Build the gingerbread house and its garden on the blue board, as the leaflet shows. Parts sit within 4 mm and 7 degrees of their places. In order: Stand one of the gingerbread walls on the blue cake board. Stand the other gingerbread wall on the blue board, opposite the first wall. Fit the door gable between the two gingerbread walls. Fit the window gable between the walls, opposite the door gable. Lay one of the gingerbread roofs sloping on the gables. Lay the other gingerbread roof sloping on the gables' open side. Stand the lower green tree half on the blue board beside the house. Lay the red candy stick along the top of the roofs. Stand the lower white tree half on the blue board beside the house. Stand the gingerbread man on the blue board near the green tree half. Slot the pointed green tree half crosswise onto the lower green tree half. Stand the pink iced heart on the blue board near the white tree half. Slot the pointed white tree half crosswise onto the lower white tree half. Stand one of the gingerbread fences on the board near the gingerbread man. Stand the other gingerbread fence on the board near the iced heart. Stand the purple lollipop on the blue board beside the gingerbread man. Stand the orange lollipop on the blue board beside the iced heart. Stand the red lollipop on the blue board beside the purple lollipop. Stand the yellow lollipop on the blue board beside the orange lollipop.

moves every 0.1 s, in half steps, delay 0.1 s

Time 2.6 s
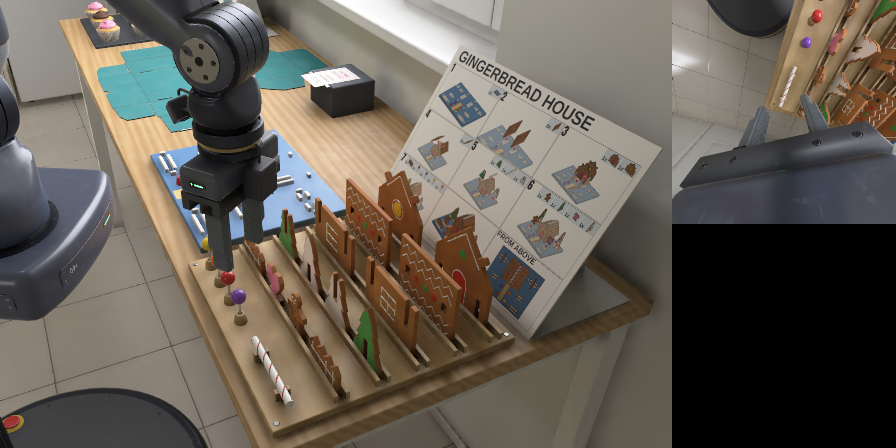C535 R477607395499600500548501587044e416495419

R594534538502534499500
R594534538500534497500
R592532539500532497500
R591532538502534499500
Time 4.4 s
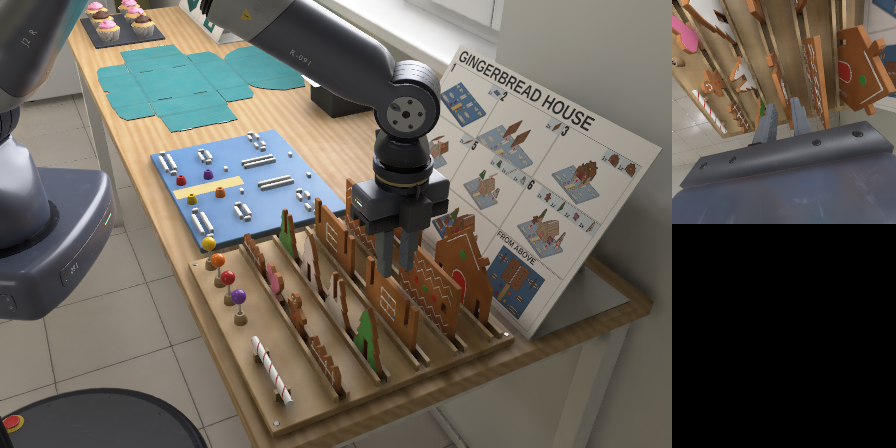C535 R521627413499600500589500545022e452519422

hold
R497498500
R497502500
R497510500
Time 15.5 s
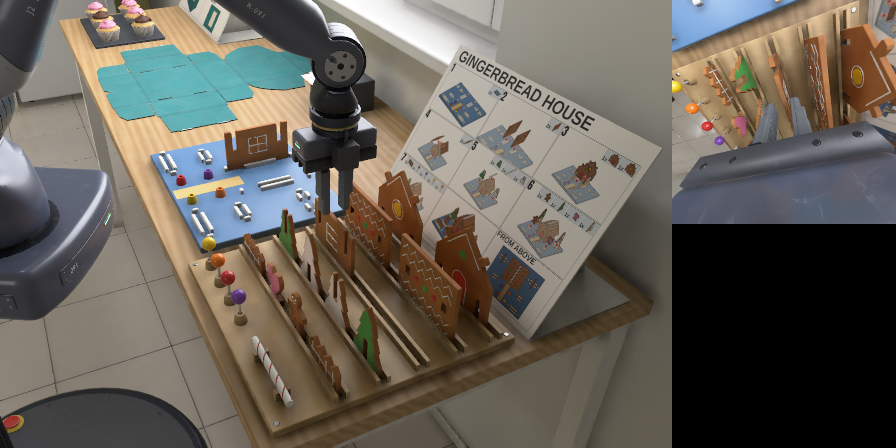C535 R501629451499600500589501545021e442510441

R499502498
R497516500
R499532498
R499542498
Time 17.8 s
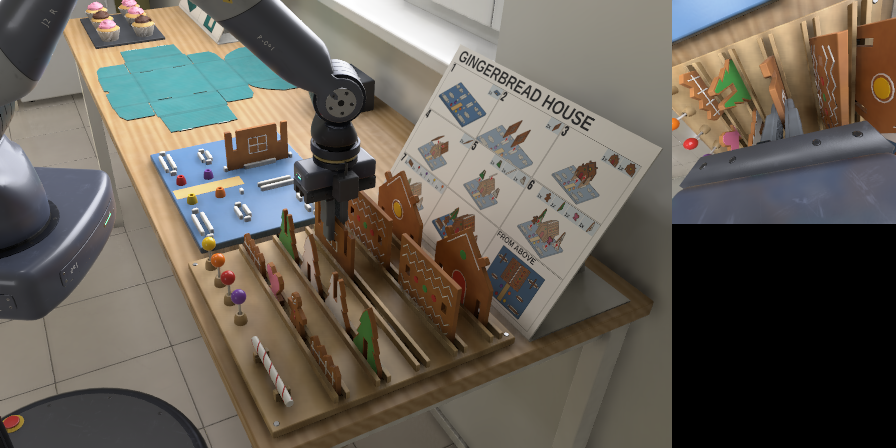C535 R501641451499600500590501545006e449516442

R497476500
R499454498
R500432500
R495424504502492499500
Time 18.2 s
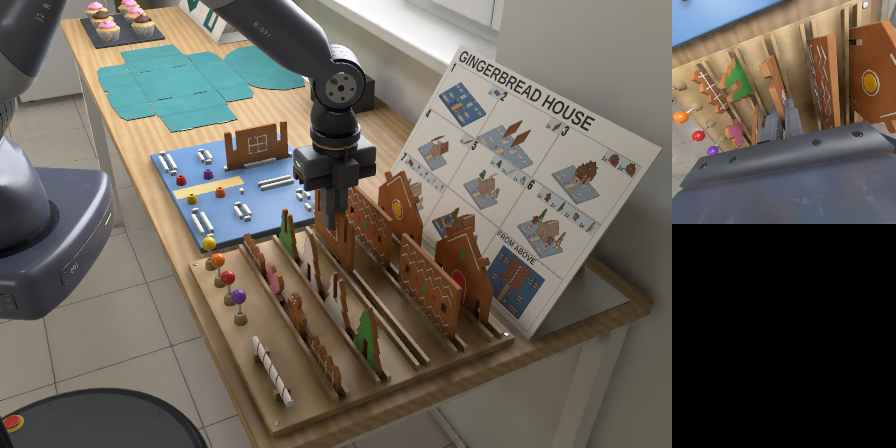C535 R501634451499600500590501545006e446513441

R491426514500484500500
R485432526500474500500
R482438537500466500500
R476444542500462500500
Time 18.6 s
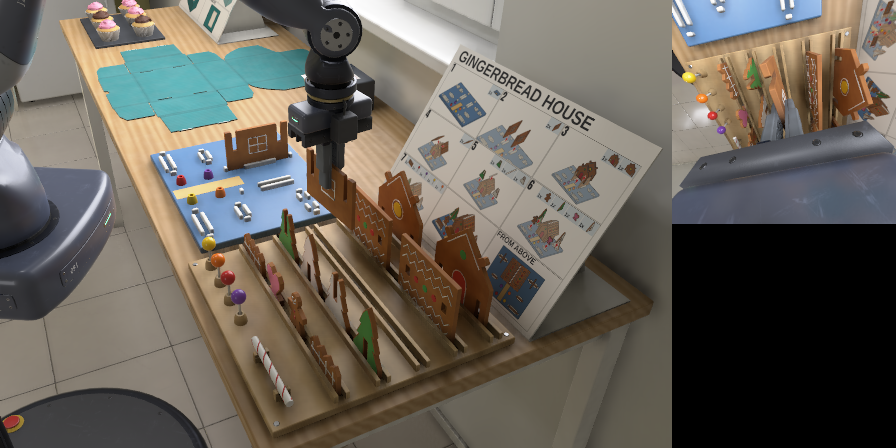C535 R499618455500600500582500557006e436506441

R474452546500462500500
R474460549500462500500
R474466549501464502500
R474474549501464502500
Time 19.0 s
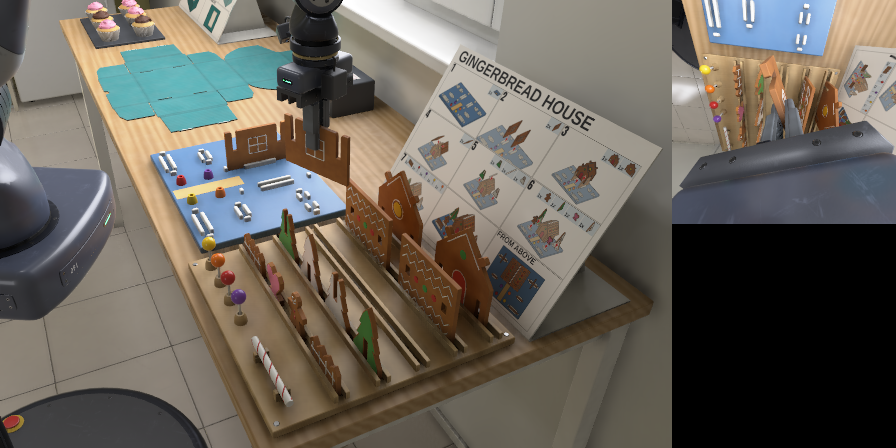C535 R494609466500600499562501578006e428501444

R475480548500462500500
R475492548500462500500
R475500548500464500500
R474512549501462502500
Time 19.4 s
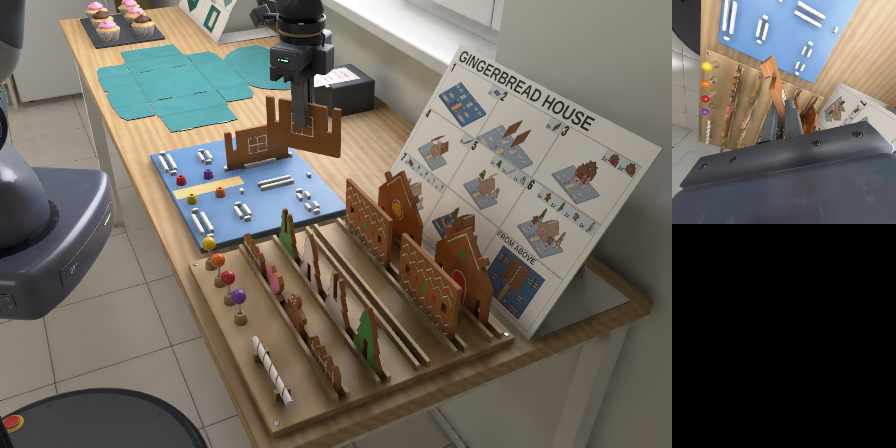C535 R488606477499600499537501593006e424500448

R475520548503462500500
R475528548502464499500
R474536549500464500500
R474540549500464500500
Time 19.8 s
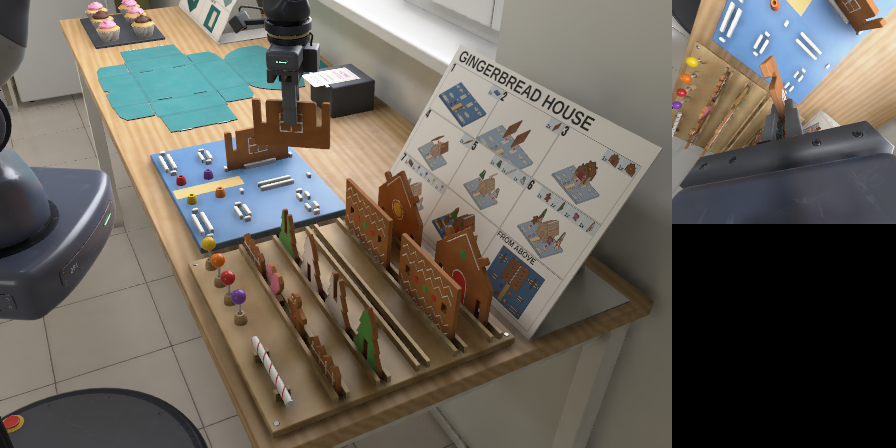C535 R483611488500600500510500600006e424501453

R475542548500462500500
R475544548501462502500
R475544548501462502500
R477540544502464499500
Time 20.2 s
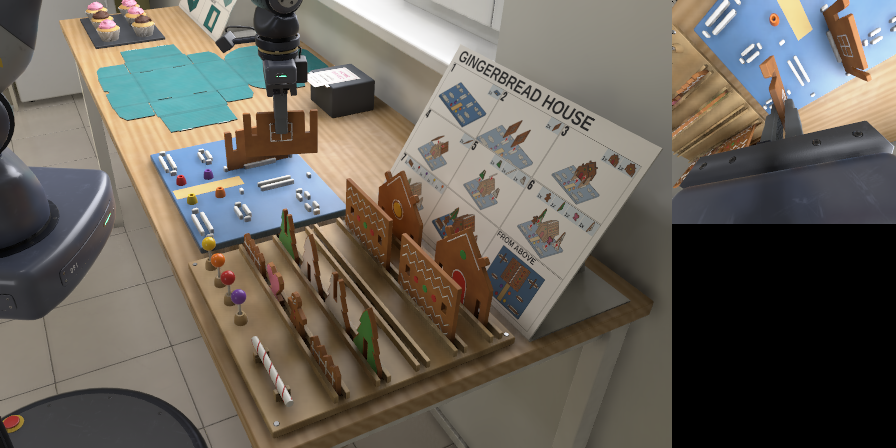C535 R478621499499600499481500598006e427505461

R479536537502464499500
R486530523500470500500
R492524515500480500500
R497512505501490502500
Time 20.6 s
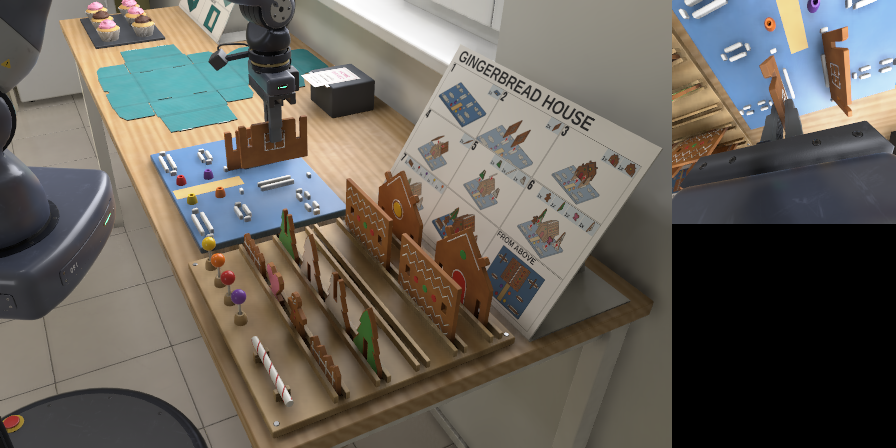C535 R474628506500600499458501591006e428509467

R497502500
R497498497502500499500
R499498498
hold
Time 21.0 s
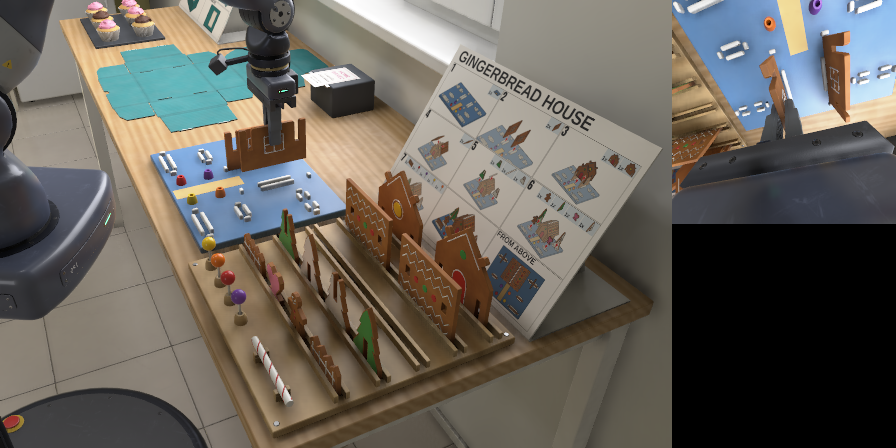C535 R474630506500600500455500589006e429509468

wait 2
R500512497
R500524497
R497530497
R499528498
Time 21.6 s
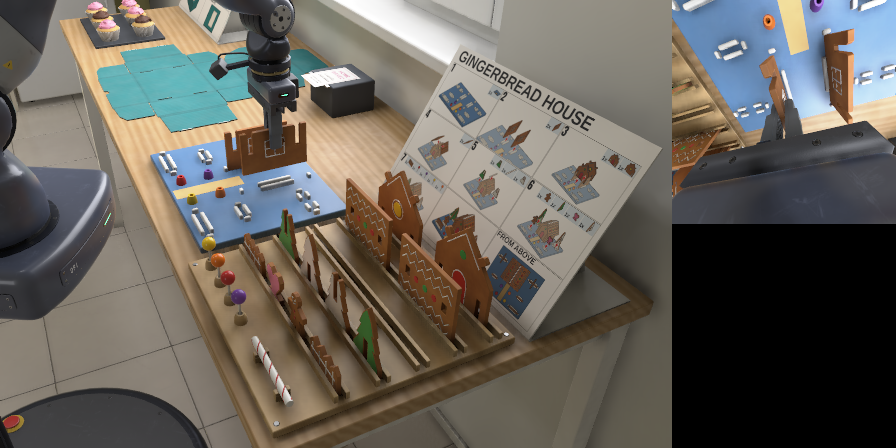C535 R474632506500600500455500590006e430511469

R499522498
R499516498
R499514498
R499514498
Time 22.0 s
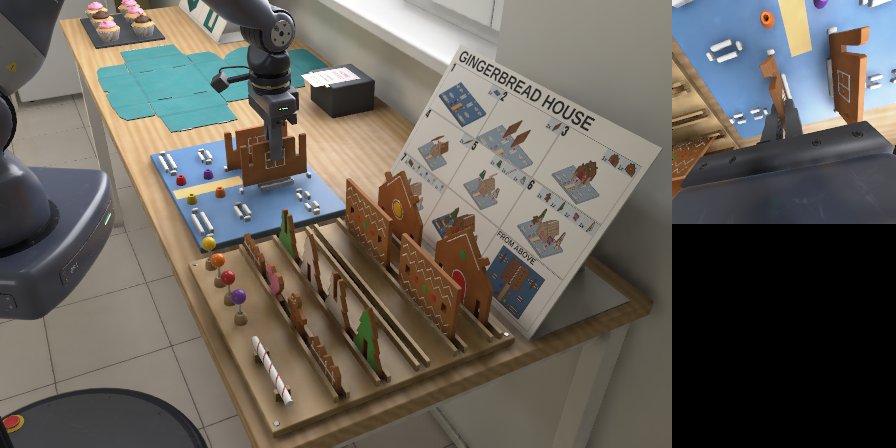C535 R474638506500600500456500590006e432513471

R499510498
R499506498500500500507
hold
R500500500
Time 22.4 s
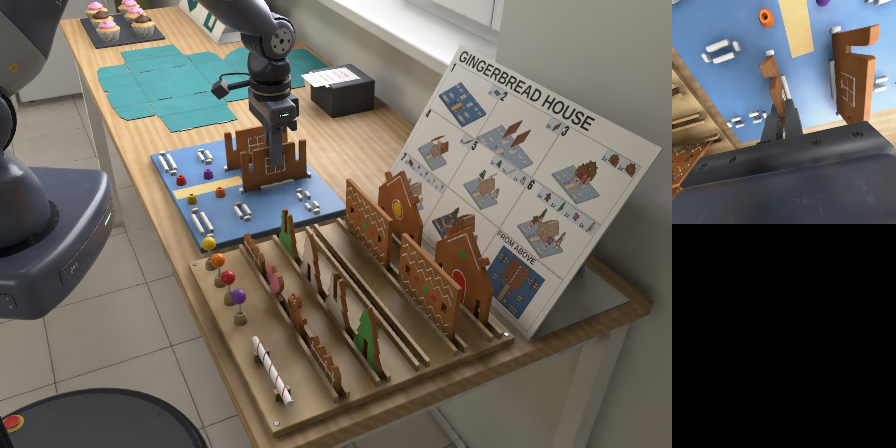C535 R474640506500600500456500590009e434515472

hold
hold
hold
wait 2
R499486496
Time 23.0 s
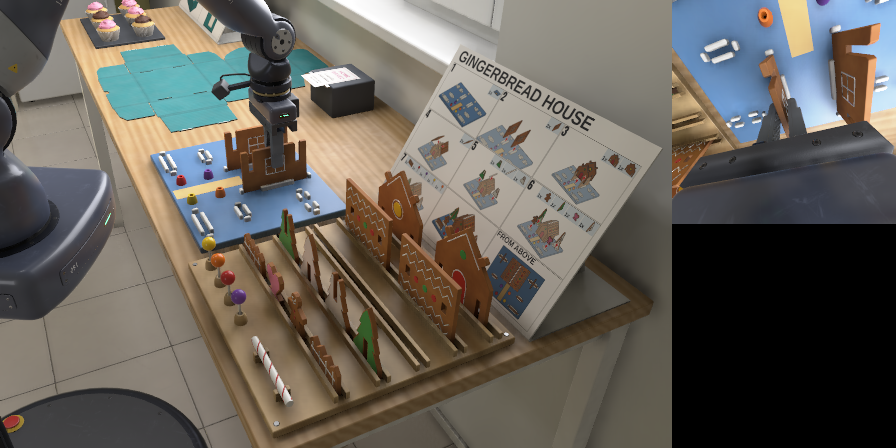C535 R474641507500600500456500590013e434515472

R499468496
R499448498
R500436497500498500500
R506434489500492500500
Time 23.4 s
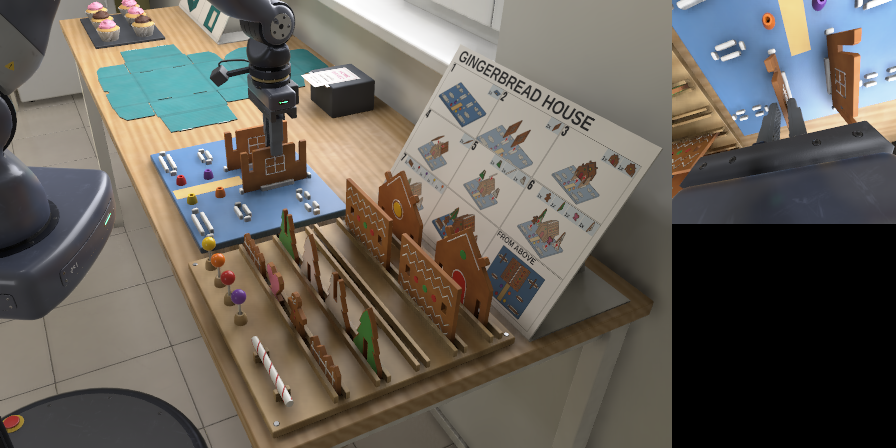C535 R474633506500600500455500589013e431512470

R516440478500484500508
R533450461500474500500
R547458444500466500500
R557466432500464500500
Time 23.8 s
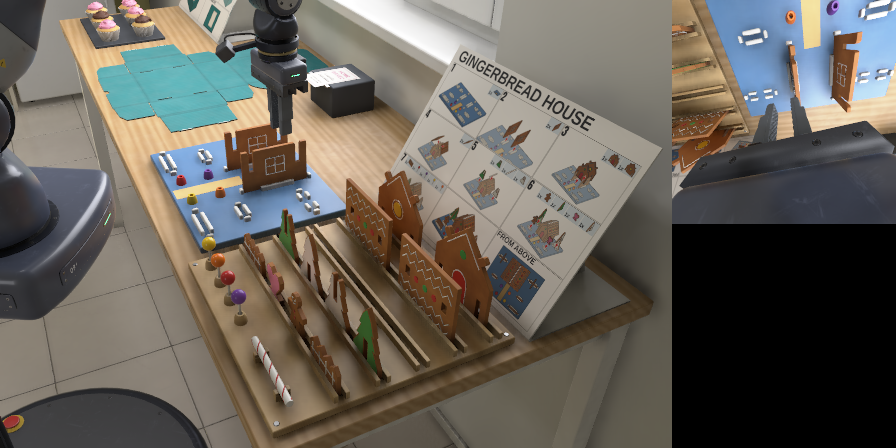C535 R479620500500600500442500582021e427506463

R562472428500462500500
R565476425500462500500
R563480426500464500500
R563484426499462498500
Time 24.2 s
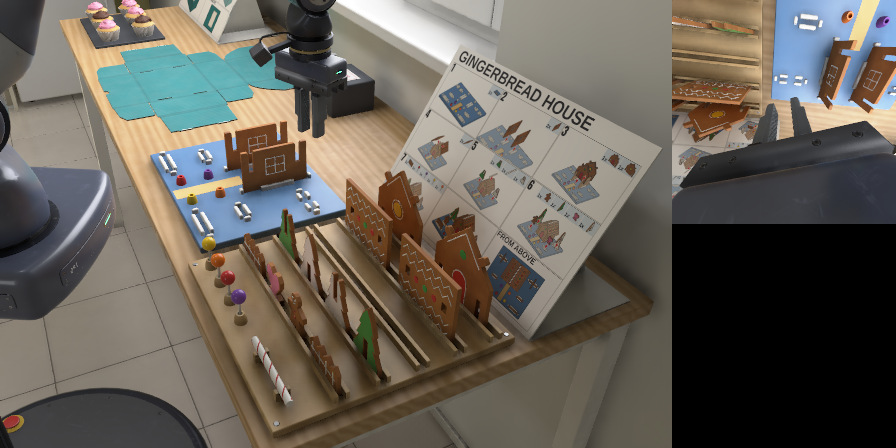C535 R493615485499600501422499562021e431505455

R564488424499462498500
R562490425499462498500
R563492426499462498500
R562494428500464500500
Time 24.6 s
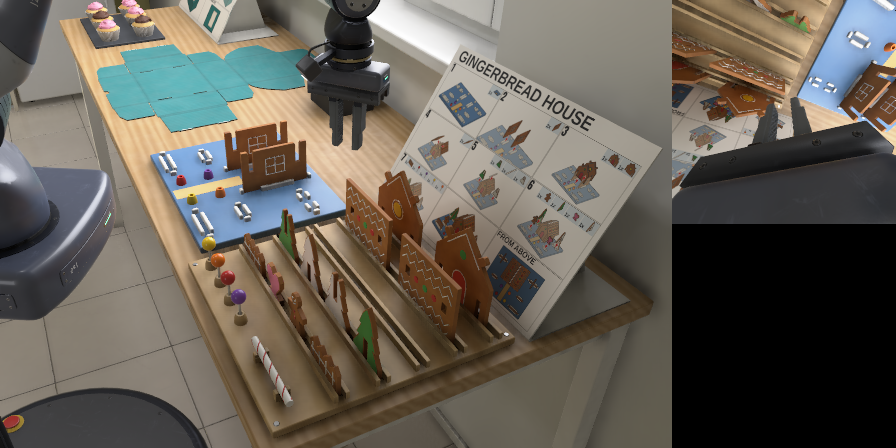C535 R508612469499600500407499537021e438508448

R563496426500462500500
R563498426499462498500
R562500425499462498500
R560502426500464500500
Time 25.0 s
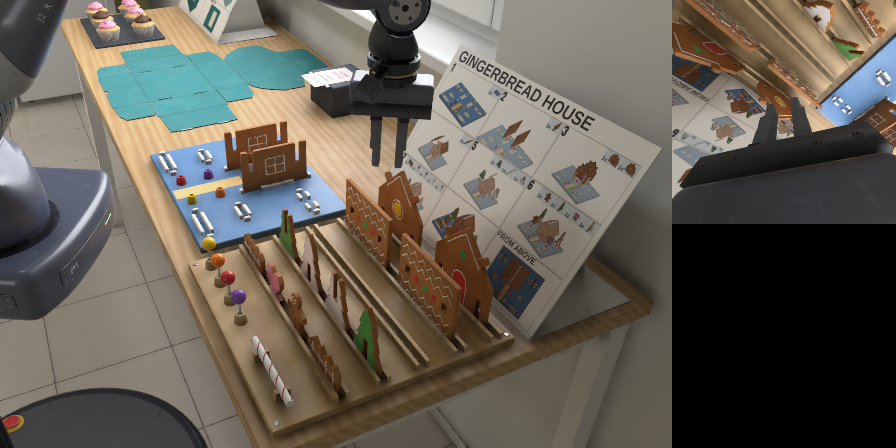C535 R522612453499600500400499510021e446514442

R563504426500462500500
R563506426499462498500
R562506428499462498500
R556508433499462498500
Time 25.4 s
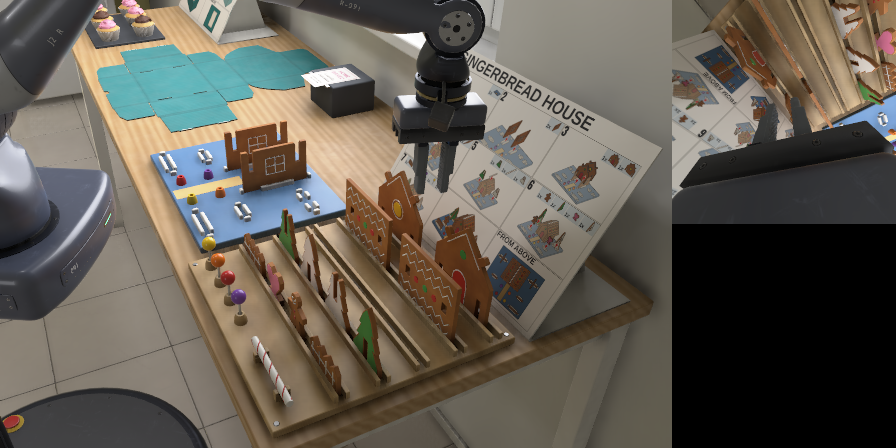C535 R536613437499600500402499481021e456523435

R547510444500464497500
R534508460502470499500
R519506476500480500500
R506504489499490498500
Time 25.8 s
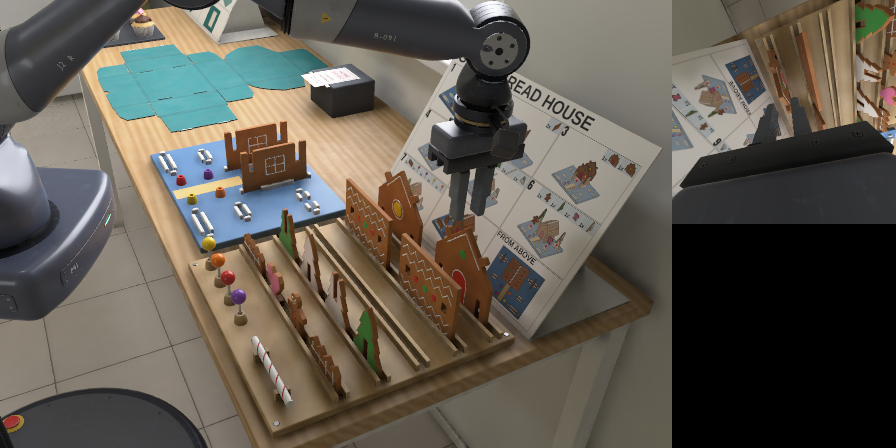C535 R545615427499600500409499458021e463534429

R500500497
hold
R499498498500500500500
hold
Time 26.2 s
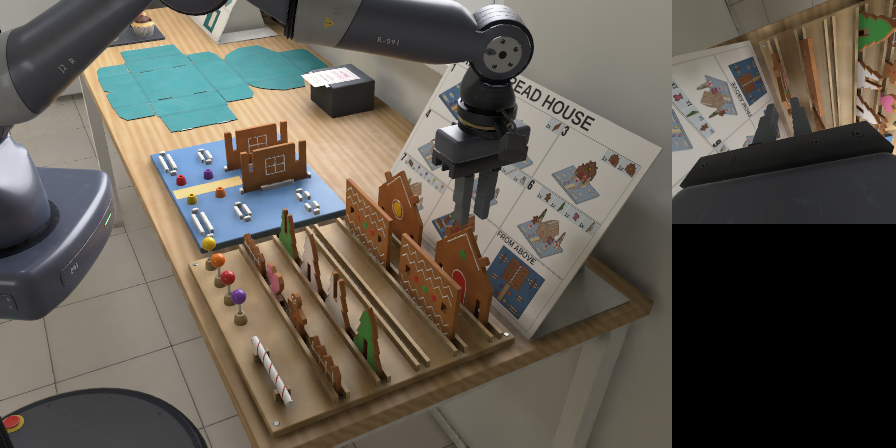C535 R546616426500600500410500456021e464535428

hold
R497510500
R497524500
R497538500
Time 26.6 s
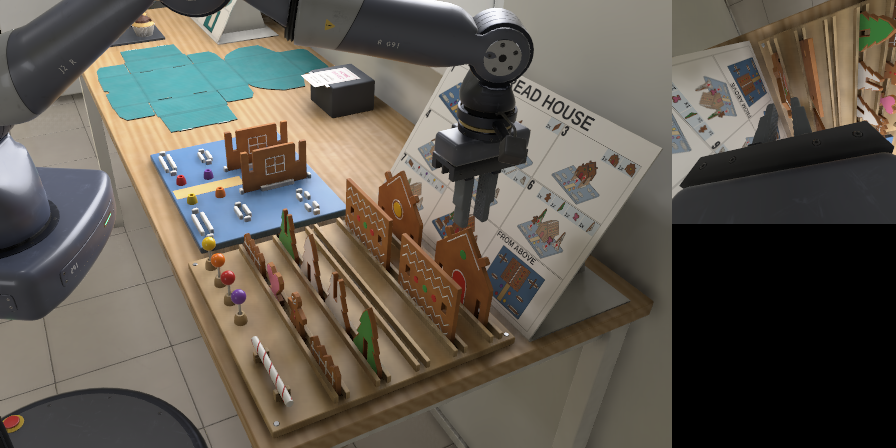C535 R546618426499600500410499456021e464535428

R499546498
R499542498
R499534498500500500492
R497524500
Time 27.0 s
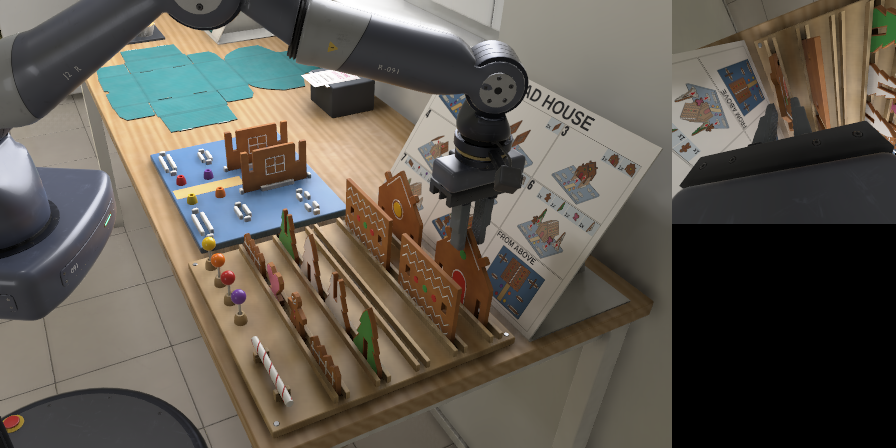C535 R546627426499600500410499456021e466539428

R498516501
hold
R499500498
R499498498502500499493
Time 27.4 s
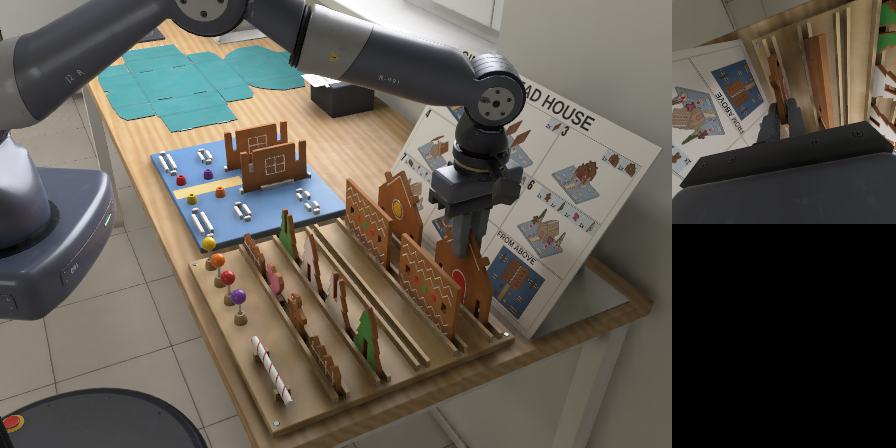C535 R546630426499600500410499456013e467541428

hold
hold
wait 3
R497490500
R497476500
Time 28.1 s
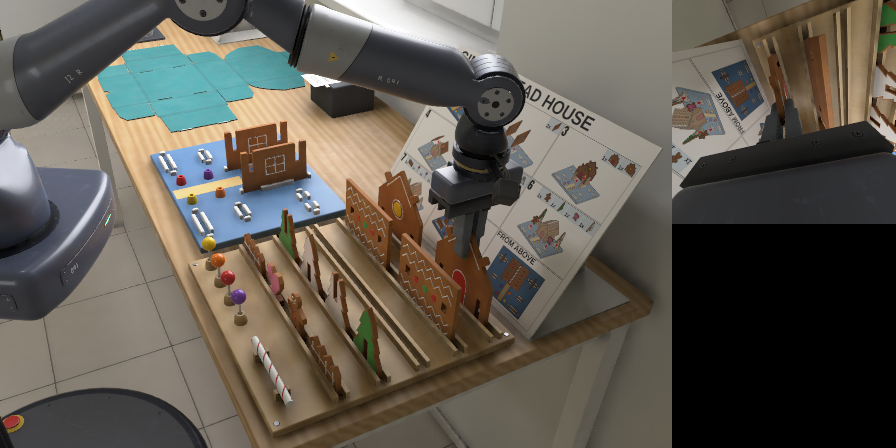C535 R546630426500600500410500456007e467540428

R497454500
R499434498
R499420498
R497406500
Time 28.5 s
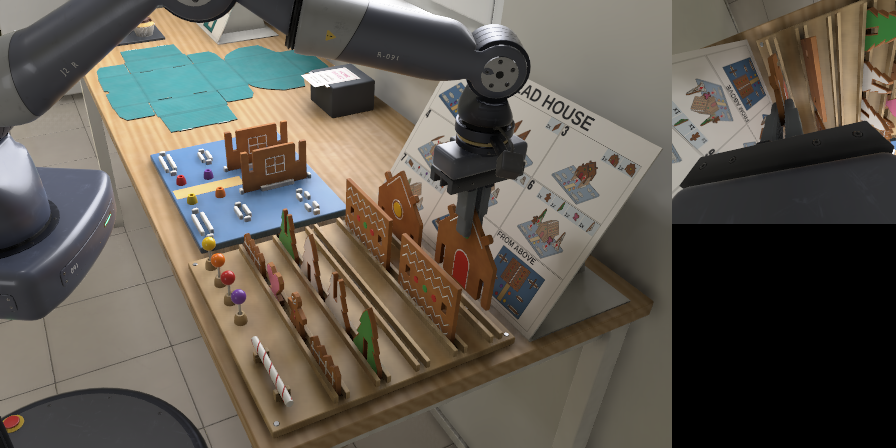C535 R546619426500600500410500456007e465537428

R488402508
R479404518
R462414536
R444424551
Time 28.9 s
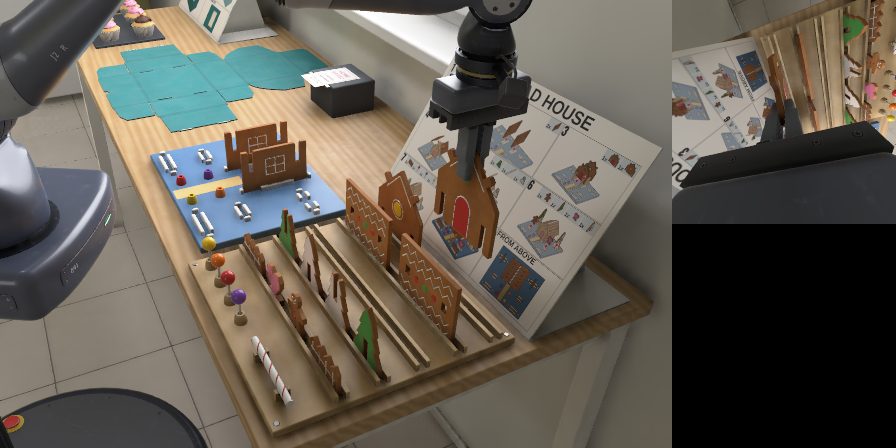C535 R543598429500600500410500456007e460529429

R433436563
R429448567
R426464570
R427476569
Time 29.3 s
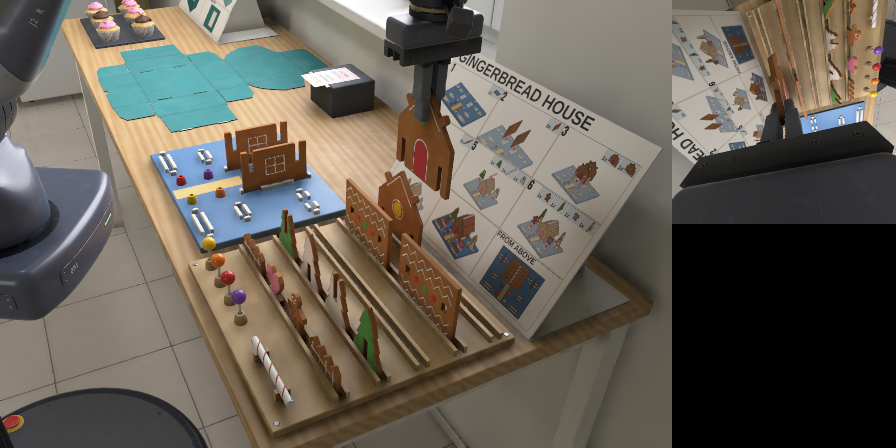C535 R529586443500600500410500455007e447514435

R427484569
R427492569
R426500570
R427506569
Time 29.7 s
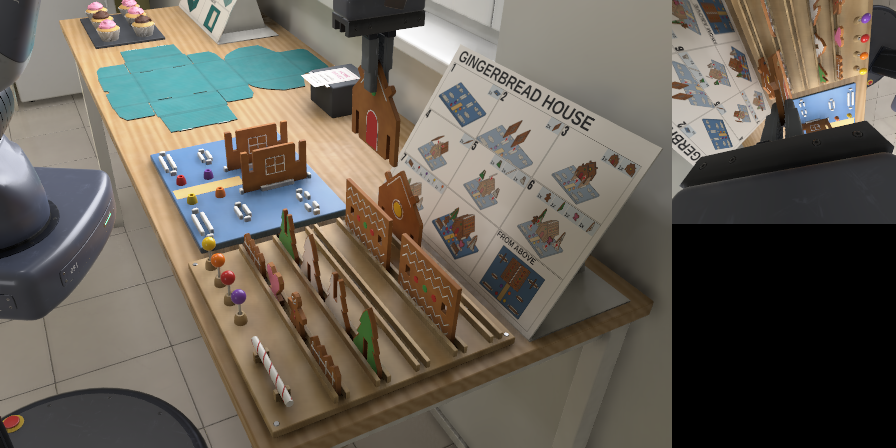C535 R513584458500600500410500456007e434504440

R427510569
R427514571
R428516570
R427518569
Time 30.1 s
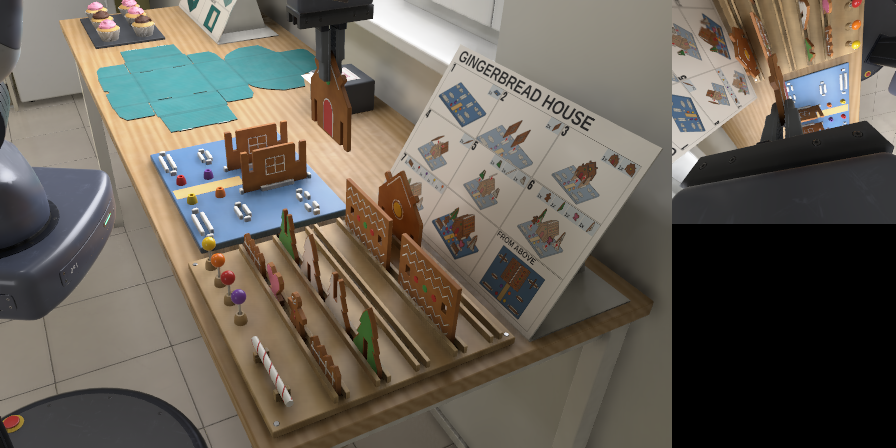C535 R498586474500600500410500456007e424499445

R427522569
R427522569
R429522567
R429522567
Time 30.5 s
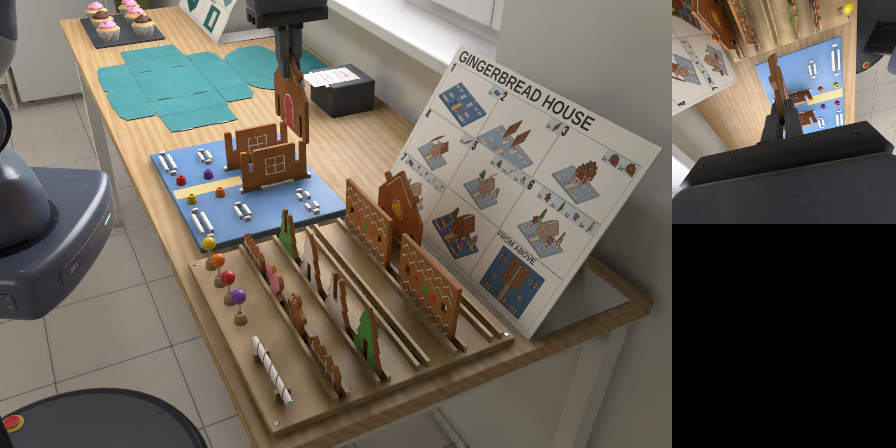C535 R482591489500600500410500456007e416497449

R428522570
R430520569
R435518559
R444516551
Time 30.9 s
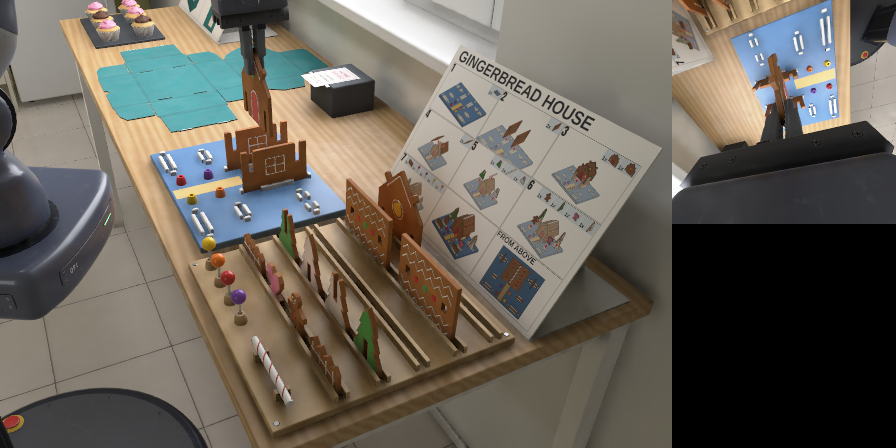C535 R466596504500600500410500456007e412496454

R461514537
R476510521
R488506508
hold
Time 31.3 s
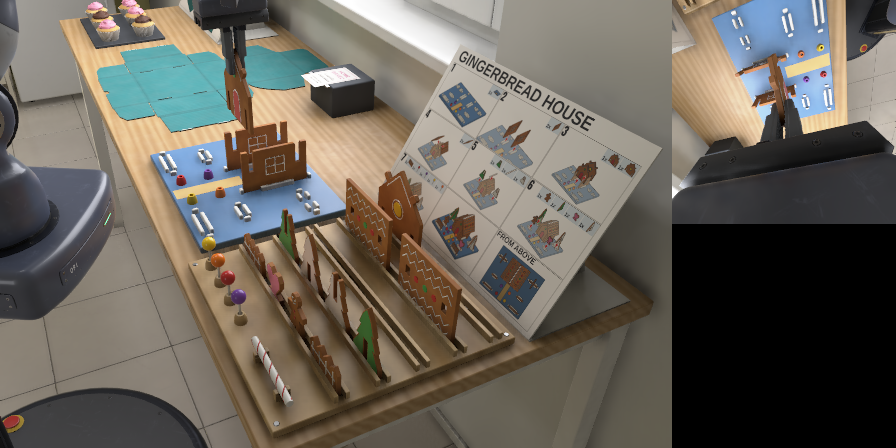C535 R459599512500600500410500456007e410497458

hold
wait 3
R502498499
hold
R500498497
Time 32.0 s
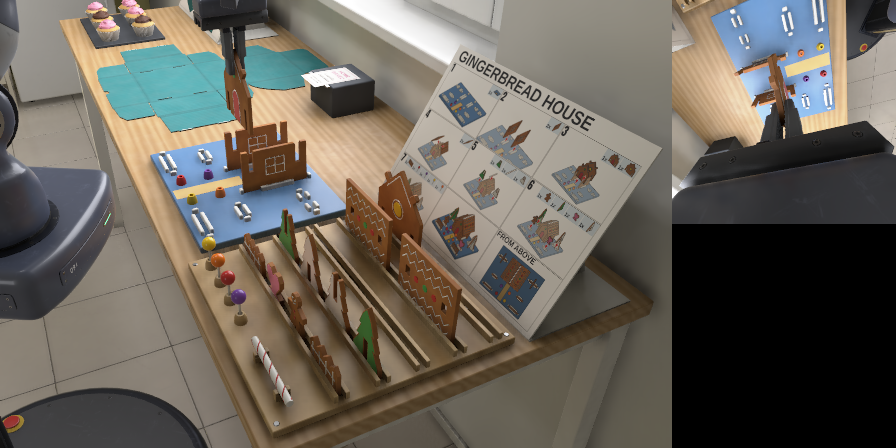C535 R459599512500600500410500456007e410497458

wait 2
R497512497
R497526497
R499534498
R499534496
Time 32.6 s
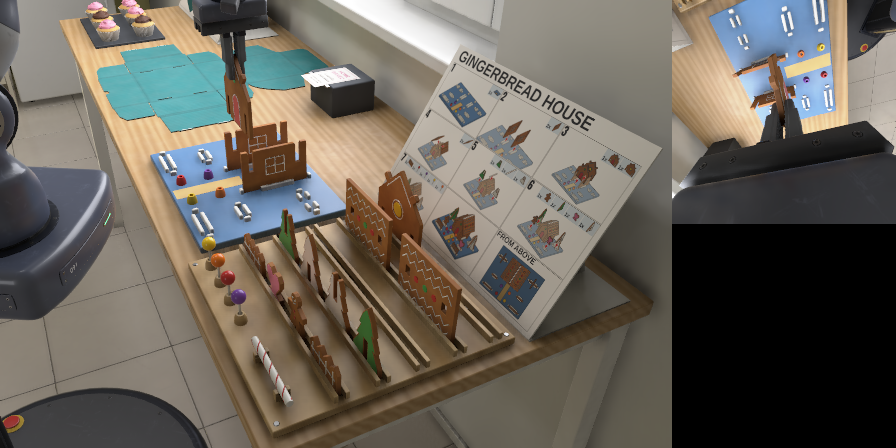C535 R459602512500600500410500456007e411497459

R499536496
R499536498
R499538498
R499536498
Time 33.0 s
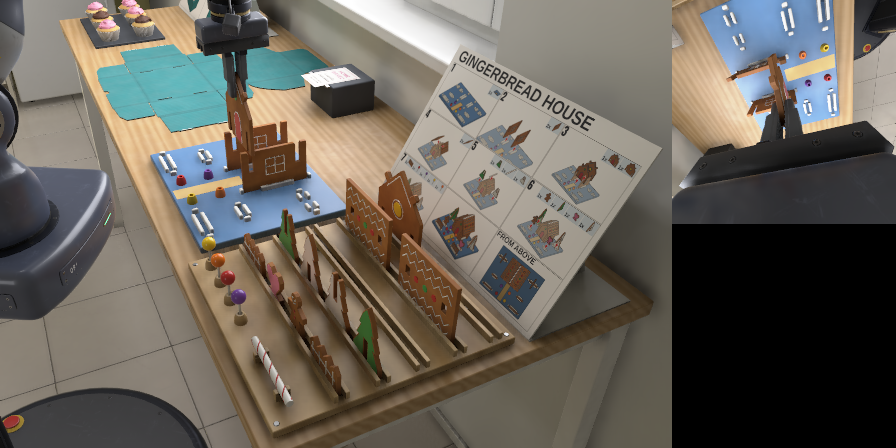C535 R459611511500600500410500456007e413499462

R502532499
R500530497
R499528498
R499528498
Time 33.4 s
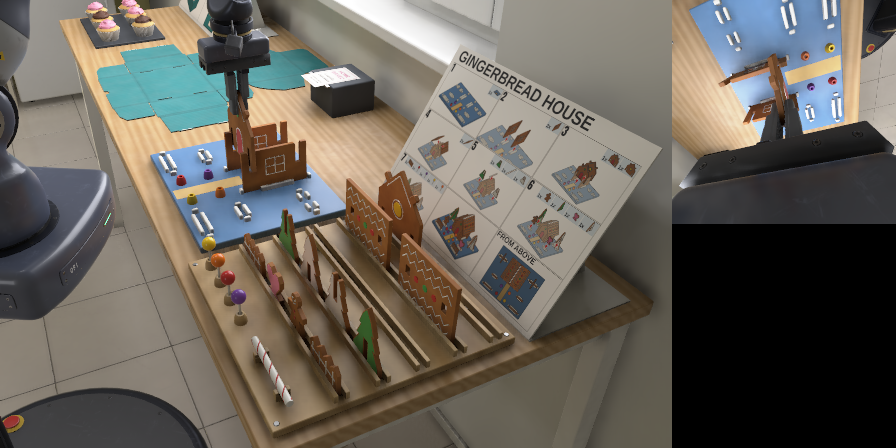C535 R459618511500600500410500456007e417502465

R499530498
R499530498
R499526498
R499520498
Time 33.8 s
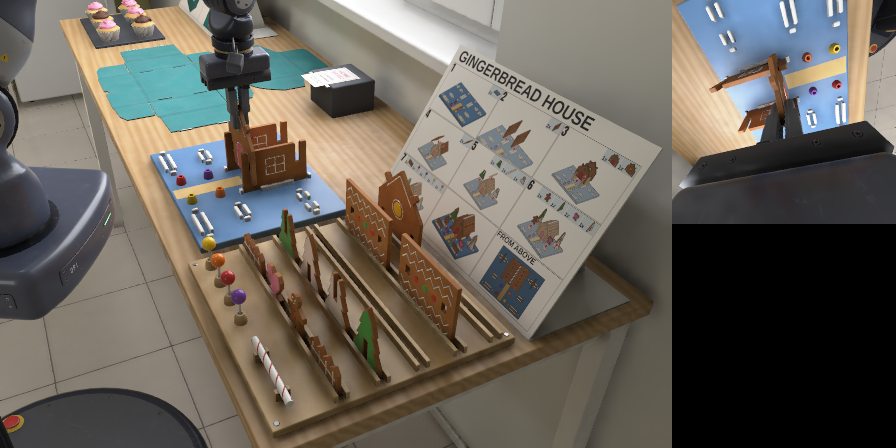C535 R459625511500600500410500456007e419504468

R500514497
R502510499500500500507
hold
R499500498
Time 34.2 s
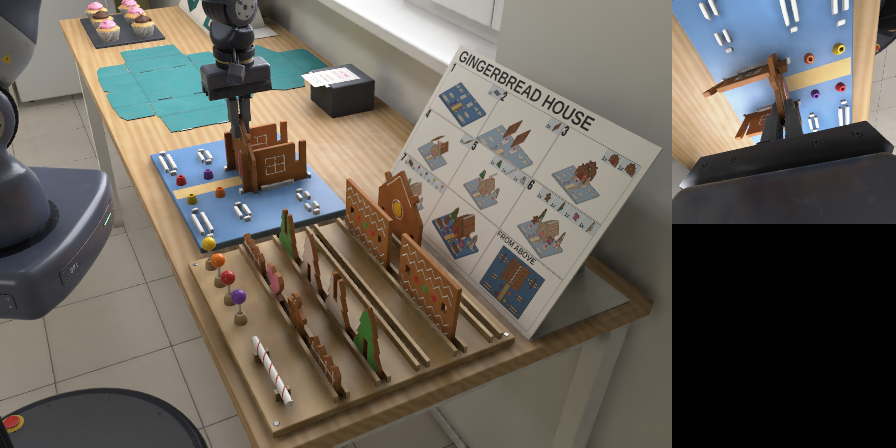C535 R459629511500600500410500456007e421506470

hold
hold
hold
R499486498
R499468498
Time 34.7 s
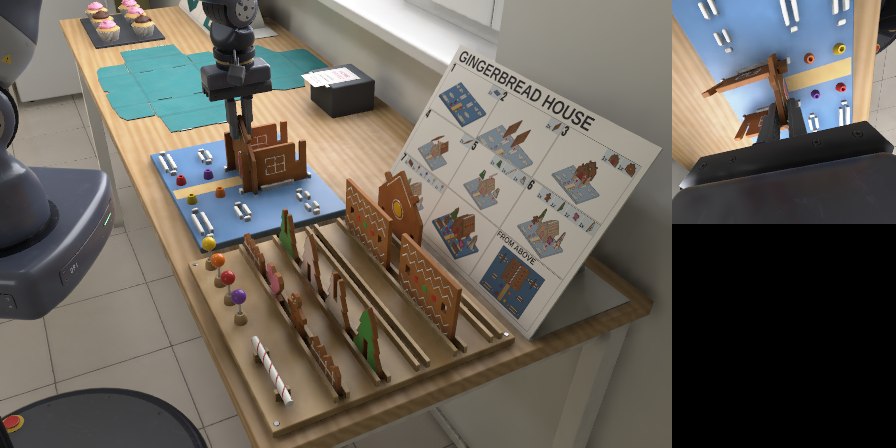C535 R459629511500600500410499456014e421506470

R499438498
R500418497
R511420491
R523434480500500500508
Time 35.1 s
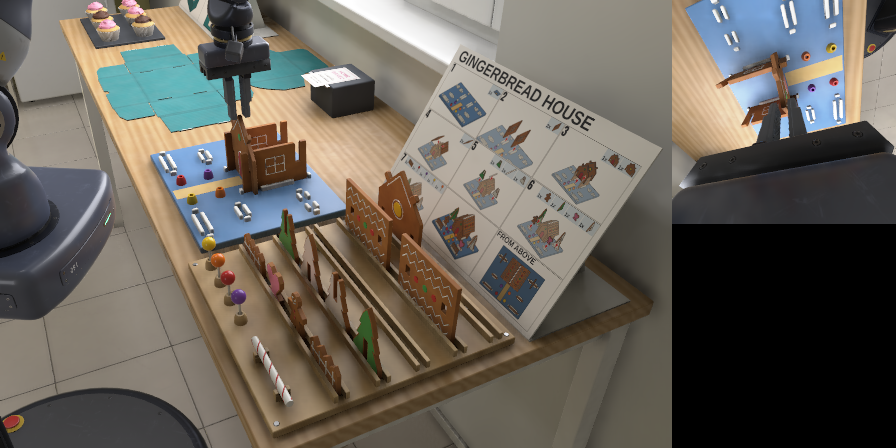C535 R459617511500600500410500456014e416501465

R545452466
R564466452
R579480442
R582490439
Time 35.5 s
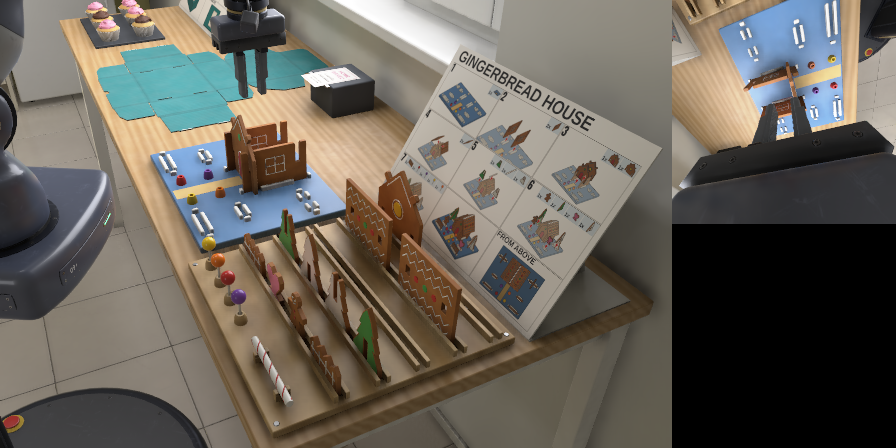C535 R468606505500600500410500456022e416499458

R585498437
R587504435
R588512437
R587516438
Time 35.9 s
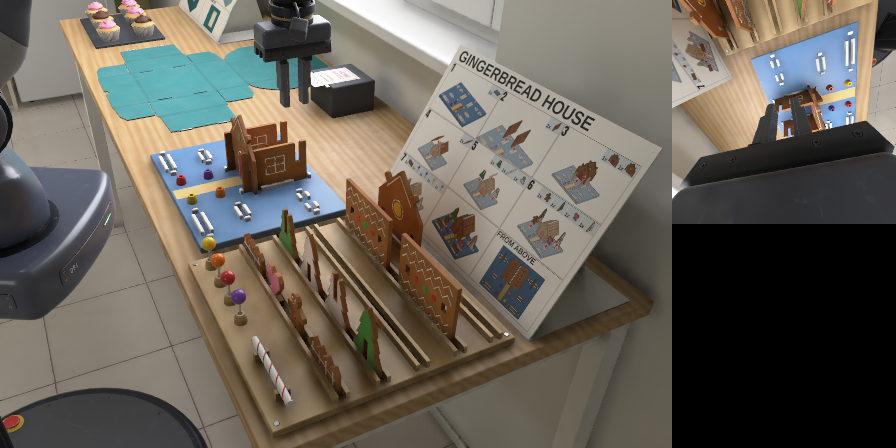C535 R487605492499600500410499456022e425502455

R587518435
R585518437
R585520437
R584520438
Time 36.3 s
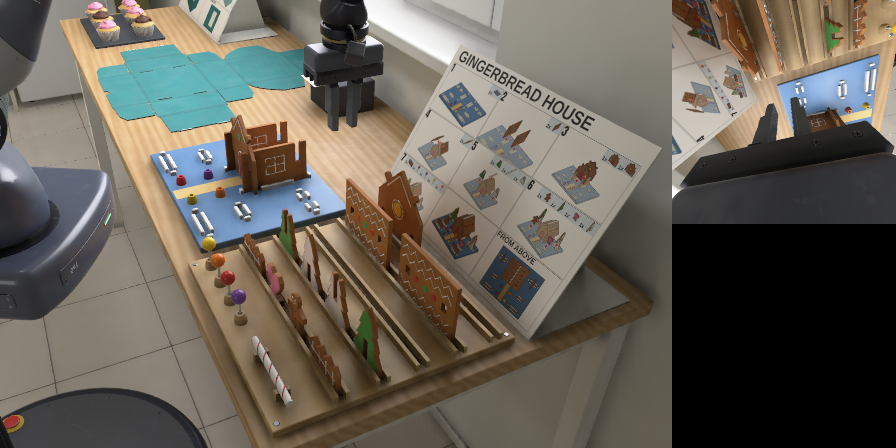C535 R506610478499600500410499456022e438509451

R576520444
R564518452
R545514466
R525510481
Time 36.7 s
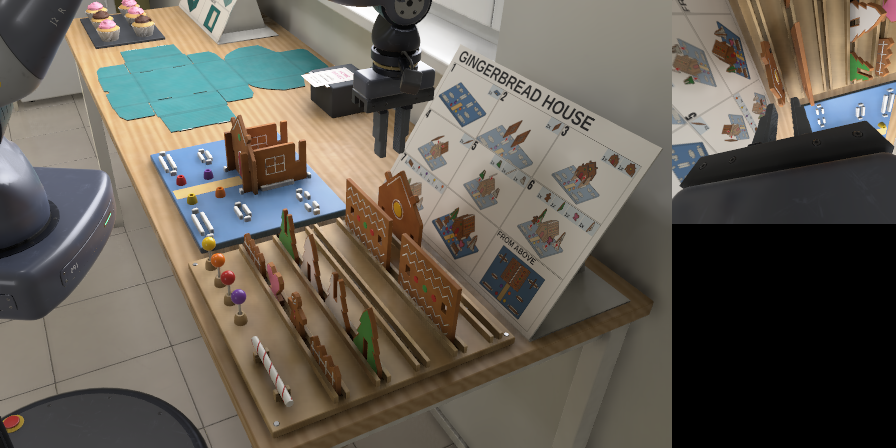C535 R524614466499600500410499456022e450518447

R511504491
hold
hold
R499498498
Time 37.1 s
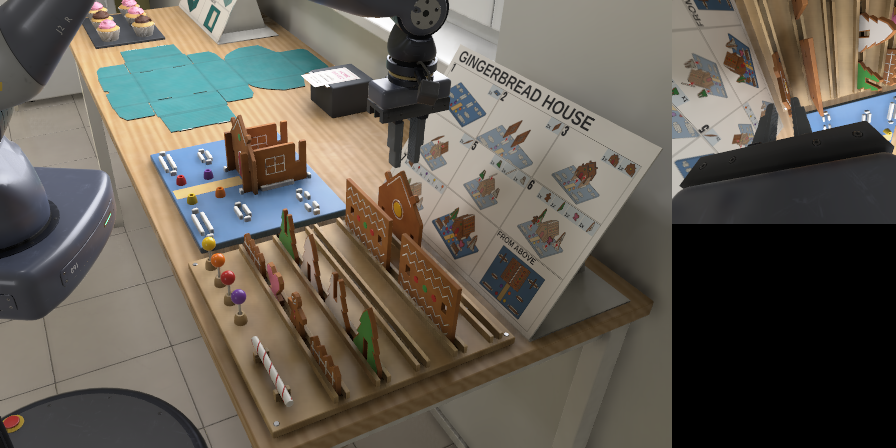C535 R527616464499600500410499455022e453521446

R499500498
R497510497
R496522498
R496536498
R497544500
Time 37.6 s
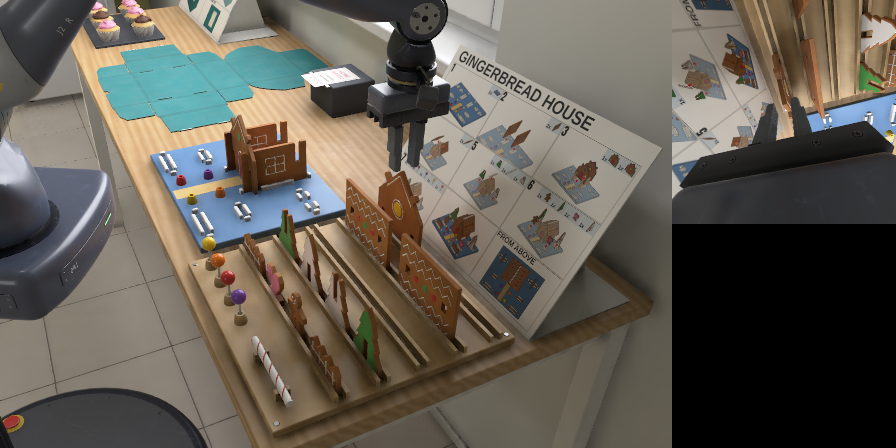C535 R527618464500600500410500456022e453522446

R499542498
R499532498500500500492
R499524498
R499514498
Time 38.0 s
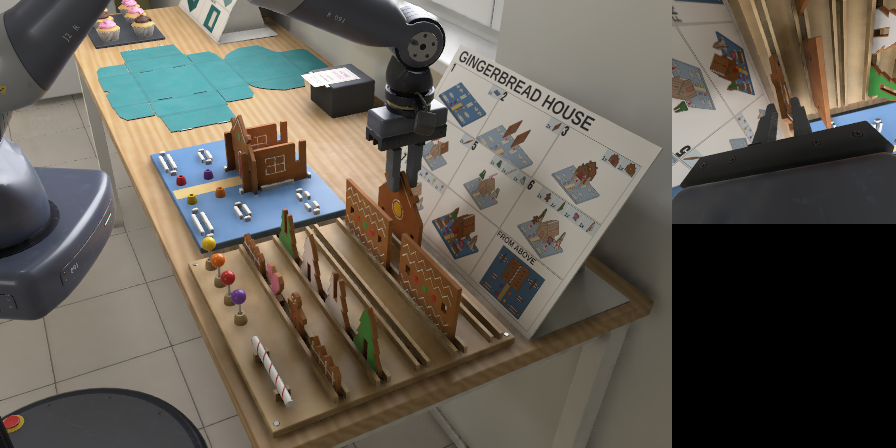C535 R527628464499600500410499456020e456525447

R497506500
hold
hold
R497498497502500499493
